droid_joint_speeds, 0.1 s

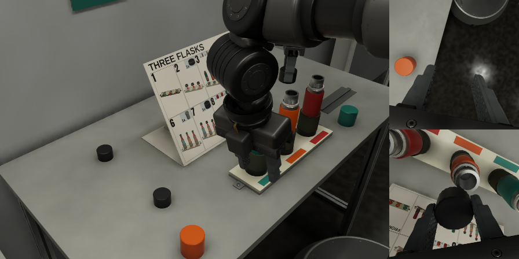R joints 123 4 -112 121 -57 18 -159, 396 -40 248, 1 0 -100, -8 100 -1, 43. L joints 131 52 -133 110 -72 35 -155, 436 377 272, -19 -19 -96, -88 47 8, 48. Torso joints 759. Base. Camera 434 860 687, 19 -79 -58, -97 -23 0

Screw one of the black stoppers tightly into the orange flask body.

[0.00, 0.06, 0.03, 0.05, 0.03, -0.02, -0.02, 0.71, 0.00, 0.00, 0.00, 0.00, 0.00, 0.00, 0.00, 0.56, 0.000, 0.000, 0.000, 0.00]
